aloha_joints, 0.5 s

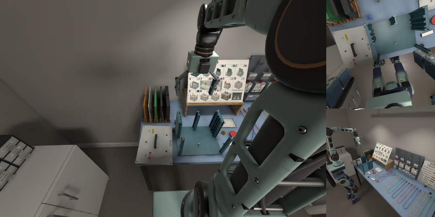R joints 12 3 9 100 -1 77 -3, 433 -22 402, 0 0 -100, 0 -100 0, 138. Torso joints 434. Base. Head -2 44. Camera 3 133 734, 72 -2 -70, -3 -100 0
[0.207, 0.055, 0.157, 1.739, -0.009, 1.349, -0.048, 1.00, 0.434, 0.000, 0.000, 0.000, -0.032, 0.771]

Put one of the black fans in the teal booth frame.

[0.209, 0.053, 0.156, 1.740, -0.008, 1.348, -0.052, 1.00, 0.434, 0.019, 0.029, 0.000, -0.032, 0.771]
